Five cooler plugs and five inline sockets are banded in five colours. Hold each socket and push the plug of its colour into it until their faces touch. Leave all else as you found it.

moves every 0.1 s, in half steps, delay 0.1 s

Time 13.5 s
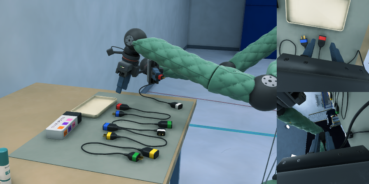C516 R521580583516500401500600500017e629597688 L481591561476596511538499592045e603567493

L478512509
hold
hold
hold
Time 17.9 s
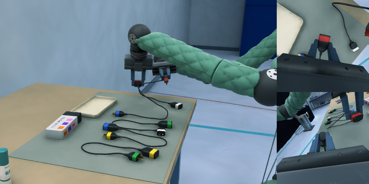C516 R530581585499518402400509502017e637607698 L500585569500597526600501495029e604561489

R512496502501500558500e515514494 L534488517499560498500
R512496504502500559500 L534486517500558500500
R512494504500500560500 L534486517500560500500e482490514
R512494504502500559500 L536486516500560500500e480478510
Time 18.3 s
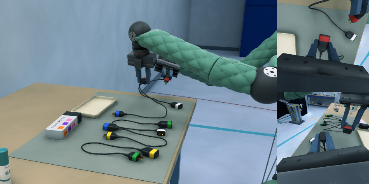C516 R532581586492517402406466502017e641611699 L507583572512597523588501452029e602560490

R512496504501500558500 L536484516500556500500e483476507
R512496504501500558500 L539486517500554500500e483470505
R512496504501500558500 L536490516499548498500e485478506
R514492503502500559500 L531490514500538500500e489480504
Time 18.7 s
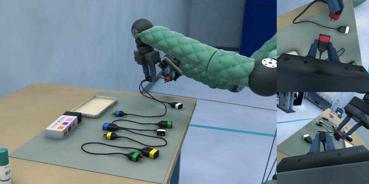C516 R534581586485513402429430502017e646615699 L514581576520597516561501421029e600553489

R514494503502500559500 L532492515500524500500e492480501
R514494503501500558500 L532494515500512500500e496486500
R517494504501500558500 L521496511e494500507
R516494502500500556500
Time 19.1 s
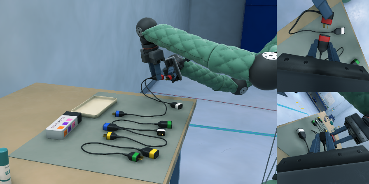C516 R537580587481506402466406501017e650619699 L520581579522597513548500412029e600548487

R511494500500500545500
R506494498501500536500
R493494492501500523500
R485494489501500513500
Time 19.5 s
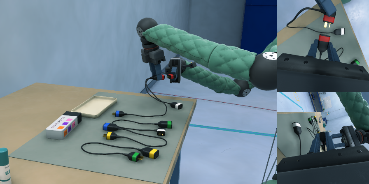C516 R538580587480501402497400500017e654622697 L520581579523597513548501412029e600548487

R488496492
hold
hold
hold
hold
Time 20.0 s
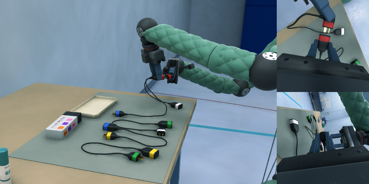C516 R535580585480500402500400500017e652621695 L520581579523597513548501412029e600548487

R499494503497498503500
R494492502497496503500 L503496501
R496494500
R497496499
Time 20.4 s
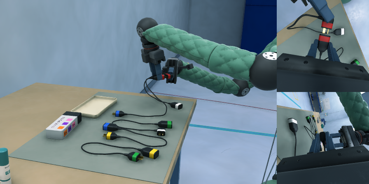C516 R534579585482499402501400501017e652620694 L520581579523597513548501412029e600548487

R497496497
R494494496
R493496494
R491496495
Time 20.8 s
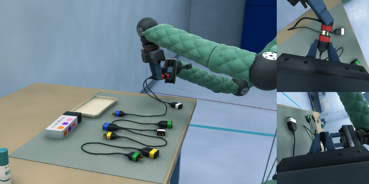C516 R533579584482499402501400501017e650619693 L520581579522597513548500412029e600548487

R489496494
R486496492
R483496490
R480496488
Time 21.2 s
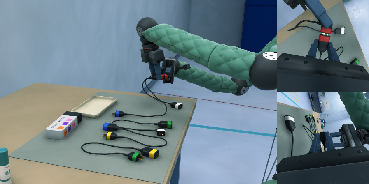C516 R531579583483499401501400501017e649618692 L520581578522597512548500412029e600548487

R486496491
hold
hold
R500496500
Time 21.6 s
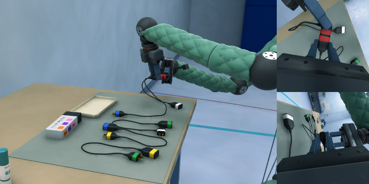C516 R529579582483499401501400501017e647617691 L519581578521597512549501413029e600548487

R508498503e504504488
R511498506e505506490
R511496506e502502495
hold
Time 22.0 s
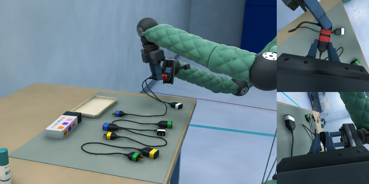C516 R531580583482499402501400501017e649618691 L520581579522597513548500412029e600548487

R505496502
R505496502
hold
R505496502499500503517
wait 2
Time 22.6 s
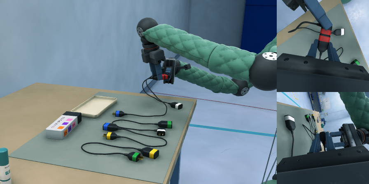C516 R531580583481499402501400501020e650619691 L521581579523597513548500412029e600548487

hold
hold
hold
R508496527
R513496551 L500498500
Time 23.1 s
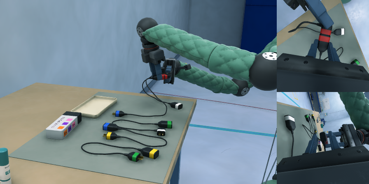C516 R531580584481498402502400501034e650619691 L520581579523597513548501412029e600548487

R512498558 L484508498
R511496543 L463522498
R508498525 L441540493
L427552490500502500500
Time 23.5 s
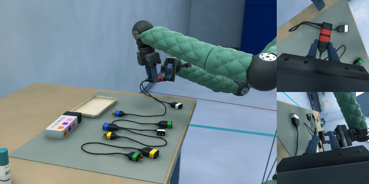C516 R533580594481498402502400501034e652621699 L515585578523596513548501412029e598549490

L425560489
L436562491501500502500
L454560492
L471556496
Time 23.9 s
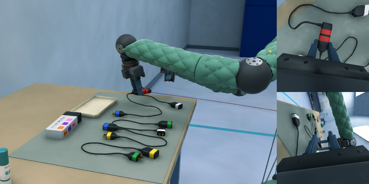C516 R533580594481498402502400501034e653621699 L499599575524596514548501412029e593554498

L482546498
L491530499501500502516
L498514501
R503496501 L500504500
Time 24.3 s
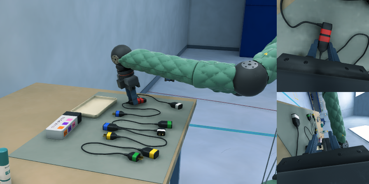C516 R534580594481498402502400501034e653621699 L495608575523596514547501412031e592557502

L503498501
hold
hold
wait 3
R492496480500502500500 L497472497
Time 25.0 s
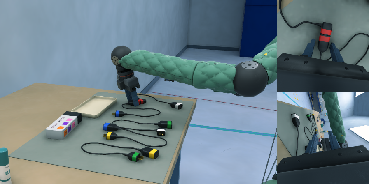C516 R533580594481498402502400501034e653621699 L495608575523596514547501412045e592558502

R479496457501506497500 L493448488500500500497
R472496440501510497500 L501436463498492501500
R470498439502512499500e476480445 L512438437494482502500
R474496444502510499500e477480447 L523448418493474505500
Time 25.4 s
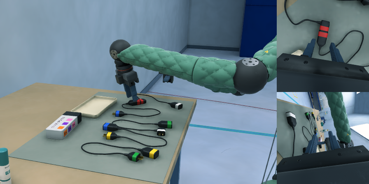C516 R529580586478499402500400501034e650619694 L494600571522596514549501413042e592554500

R482494460502508499500e480482461 L530464413493470505500
R489496478 L533474410491468506500
L533478414491466506500
L530486417491466506500
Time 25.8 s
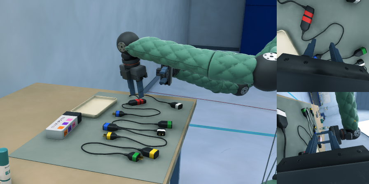C516 R524580577472500404500400500034e647617687 L500592553516598512567499425042e602547485

R503496503 L528488418491466506500
L530490417491466506500
L530490417491466506500
L531492415491466506500
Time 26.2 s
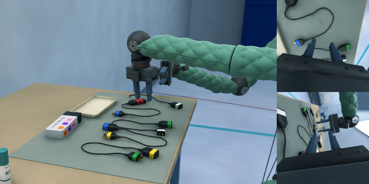C516 R524580577472500404500400500034e647617687 L506591535509599509583498445042e614540472

R503496501 L531494415491466506500
L532496412491466506500
L535500409491466504500
L532504418493472503500
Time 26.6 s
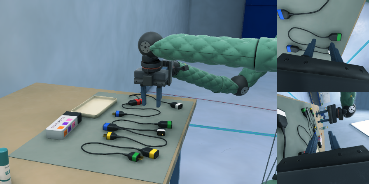C516 R524580577472500404500400500034e647617687 L512590515503600504595498469042e627529462

R503496501 L527510427495478504500
L521512444497484503500
L517510455496488501500
L512504476
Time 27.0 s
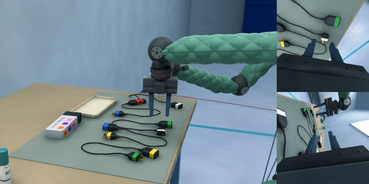C516 R524580577472500404500400500034e647616687 L518593500500600501599500485042e636520456

L506498493498498501500
hold
hold
hold
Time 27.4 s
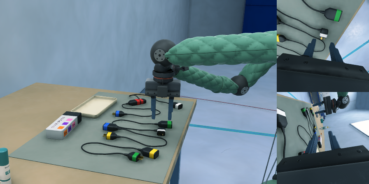C516 R524580577472500404500400500034e647616687 L519594497500600499599500488042e638519455

L503496501
L503508501
L503528503501500502500
L504544505
L503550503
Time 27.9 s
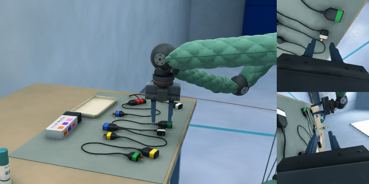C516 R524580577472500404500400500034e647616687 L519598497500600500599500488042e637519456

L503544501
L503532501
L503520503503500501460
L503506503503502501460
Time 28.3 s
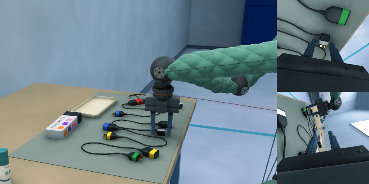C516 R524580577472500404500400500034e647616687 L519607497500600500599500488042e636522456

L503500501500500500460
L503496501498500501473
L503496501
L503496501500500500500
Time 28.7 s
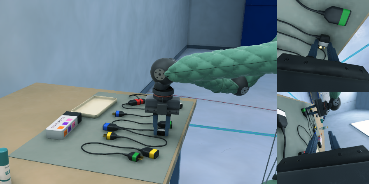C516 R524580577472500404500400500034e647616687 L519609497499600500599501488027e636522456

hold
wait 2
L501476504
L502452510
L502428521500504500500
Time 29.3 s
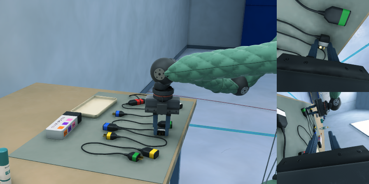C516 R524580577472500404500400500034e647616687 L519607498500600500599501488027e636522456

L503416535500510500500
L503424557500516500500
L502440581500520500500
L499458597500522500500
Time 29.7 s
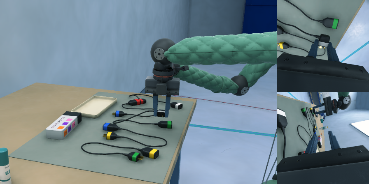C516 R524580577472500404500400500034e647616687 L519592505499600500598501481027e636521456

L499472601499522498500
R503496501 L501478605499524498500
L502480603500524500500e444546539
L501480601500522500500
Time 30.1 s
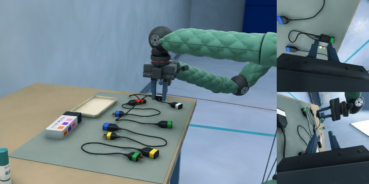C516 R524580577472500404500400500034e647616687 L518586526500600500594500465027e627529462

R504496499 L502478598500520500500
R498496484e481482495 L502482592500516500500
R493496466500502500500e471472496 L500484577502512499500
R489496461e471472486 L501488564502508499500
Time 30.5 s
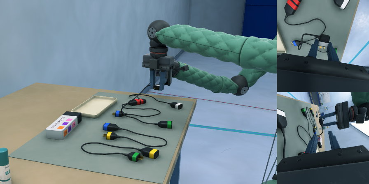C516 R524580576472500404500400500034e646616687 L518582547500600500587500451027e617537469

R491496467e479478474 L502490549
R499496481 L502492527500502500500
R502496495
L503494503
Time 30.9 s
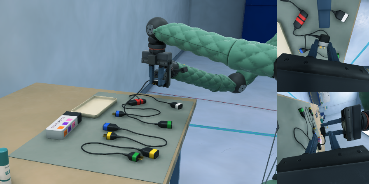C516 R522580569472500404500400500034e643612685 L517581557501600500585500448027e612540474

hold
L503496501
hold
hold
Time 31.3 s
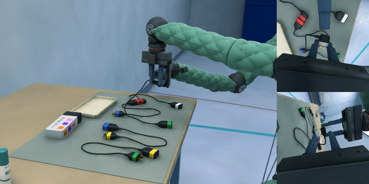C516 R522580569471500404500400500034e643612685 L517581558501600500585500448027e611540475

L504498499
hold
hold
hold
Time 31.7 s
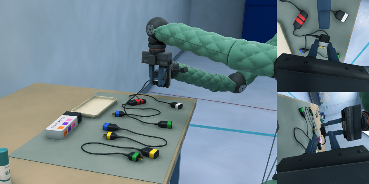C516 R522580569472500404500400500034e643612685 L517581557501600500585500448027e612540474

R499494486e483482494
R495494472499500503500e472470494
R493494466e473470481
R494496468
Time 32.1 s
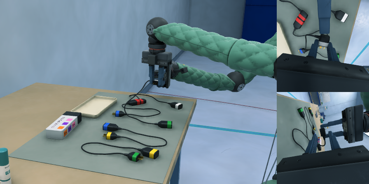C516 R521580565472500404501400500034e640610686 L517581557501600500585500448027e612540474

R495494472e483480472
R496494480501500502466e483480483
R499496492e487484488 L503494501
R502496499
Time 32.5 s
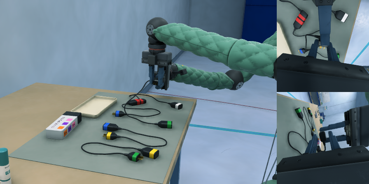C516 R519580559472500404501400500034e637607683 L517581557501600501585500448027e612540474

hold
hold
hold
hold
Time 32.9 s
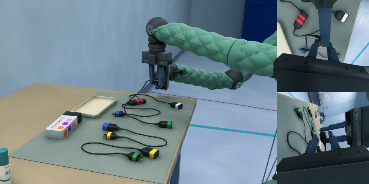C516 R519580559472500404502400500034e637606683 L517581557501600500585500448027e612540474

hold
R503496501
hold
hold
L503496501501500502515
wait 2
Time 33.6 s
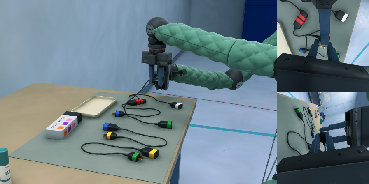C516 R519580559472500404502400500017e637606683 L517581557500600501585500448027e612540474

hold
hold
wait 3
L503494503
hold
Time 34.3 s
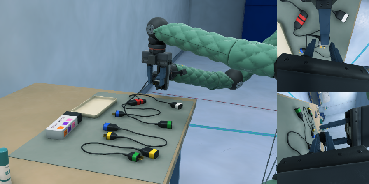C516 R519580559472500404502400500017e637606683 L517581557500600501585500448042e612540474

hold
hold
L506472493
L510450483500498500503
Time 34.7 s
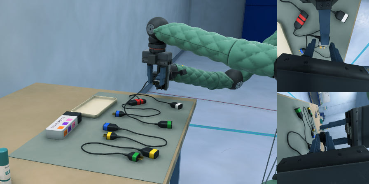C516 R519580559472500404502400500017e637606683 L517581557500600501585500448042e612540474

L527456475504488500500
R503494503 L545480472509476501500
R499490513 L556500467516462502500
R492486524 L557514469520452503500
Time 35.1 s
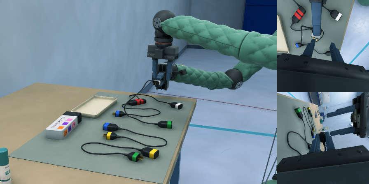C516 R519580559472500404502400500017e637606683 L524574551499600505591503459045e618535468

R489484528 L551518476523448504500
R491486525 L547520484523448504500
R496490517 L546520491522448502500
L544520498522448502500
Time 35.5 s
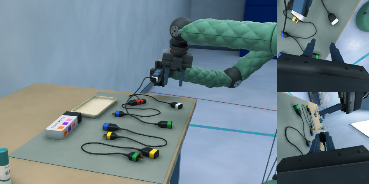C516 R516577564472500404502400500017e635605686 L534579547491598519600509497045e635521457

L543520505523446504500
L542520509523446504500
L543522517523448504500
L542526524521450505500
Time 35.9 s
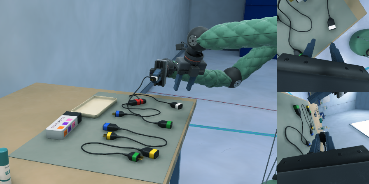C516 R517577564472500404502400500017e635605686 L543584548479593530592509538045e647506452

L539530528520452503500
L538532530519456503500
L530532531516466502500
L522528528512474502500
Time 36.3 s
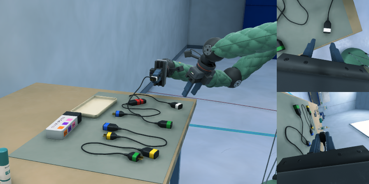C516 R516577564472500404502400500017e635605686 L551591554466588533574503567045e652499451

L511516517507486502500
hold
hold
hold
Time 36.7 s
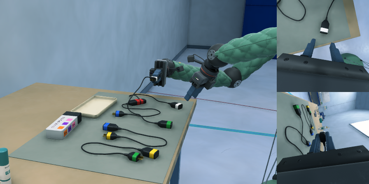C516 R516577564472500404502400500017e635605686 L552595557463586534568501573045e652500451

hold
R502496506492500484500
R502496510485500467500
R503496514481500456500
R503494514476500449500
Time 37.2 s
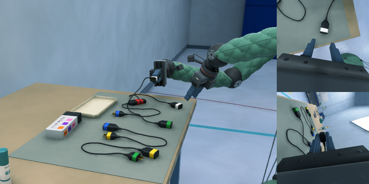C516 R516578565472498404490401505017e636605686 L552595557463586534568501573045e652500451

R501494514475500447500
R501496514474500446500
R501496514476500445500
R503496512476500445500
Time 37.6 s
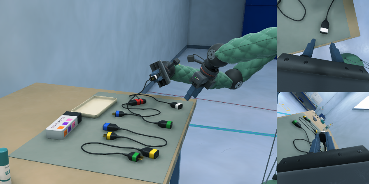C516 R516577568470493405457412520017e638608687 L552595557463586534568501573045e652500451

R500496511474500446500 L503496501
R500498511474500446500
R502496510474500446500e504504494
R503496512476500445500e504502499
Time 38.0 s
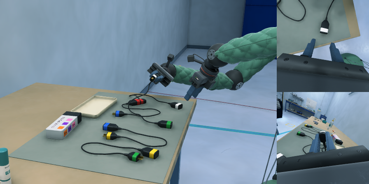C516 R516577570466489407423446535017e639609689 L552595557463586534568501573045e652500451

R503496512477500447500
R501496513474500446500
R501498513474500446500
R500498511475500447500
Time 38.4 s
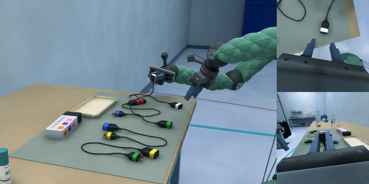C516 R516578572461487409409489541017e640610692 L552595557463586534568501573045e652500451

R502496510476500445500
R502496510476500445500
R501498513476500445500
R501498513474500446500
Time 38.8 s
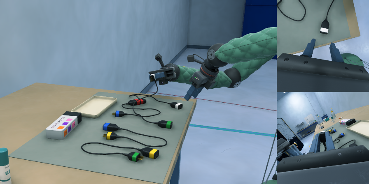C516 R515578574456488411414533539017e639608699 L552595557463586534568501573045e652500451

R503498512475500447500
R502498510476500445500
R501500513476500445500
R503498512475498447500
